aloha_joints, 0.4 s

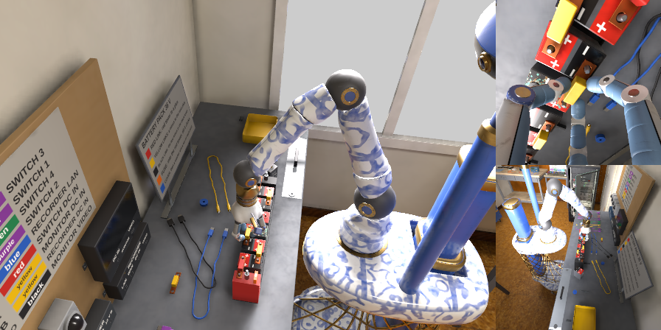R joints 27 20 40 126 -20 41 27, 411 48 126, -1 -1 -100, 100 -1 -1, 22, tips 0 -18 147, 17 10 147, -17 10 147. Torso joints 556. Base. Camera 304 771 1075, 11 -73 -67, -99 -16 2
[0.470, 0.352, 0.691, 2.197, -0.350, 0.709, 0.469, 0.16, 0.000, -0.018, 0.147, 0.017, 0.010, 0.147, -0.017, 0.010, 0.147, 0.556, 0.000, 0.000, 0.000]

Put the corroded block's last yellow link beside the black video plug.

[0.469, 0.352, 0.691, 2.196, -0.350, 0.709, 0.469, 0.00, 0.000, -0.007, 0.142, 0.004, 0.002, 0.140, -0.005, 0.002, 0.140, 0.556, 0.000, 0.000, 0.000]
